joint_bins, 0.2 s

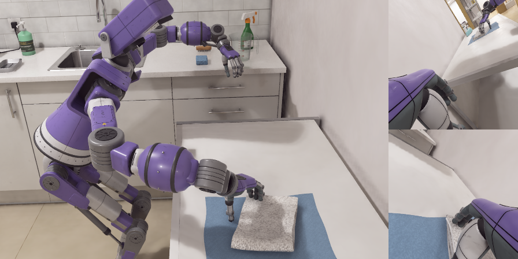R joints 85 81 -54 64 131 -68 -76, 502 -511 24, 16 11 -98, 68 71 19, 87, tips 15 -4 124, 21 97 126, 4 98 125, -13 97 122. L joints 144 69 -115 71 -32 66 107, 559 361 113, 12 -23 -97, -46 85 -26, 45, tips 15 -17 125, 21 -77 126, 4 -77 125, -12 -77 121. Torso joints 338. Camera 375 -1399 712, 0 89 -45, 100 -2 -3

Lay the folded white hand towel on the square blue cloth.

133 130 131 130 123 122 135 226 127 131 128 128 127 128 128 126 128 128 126 128 128 128 128 128 128 128 128 121 128 128 128 128 128 128 128 128 128 128 128 128 128
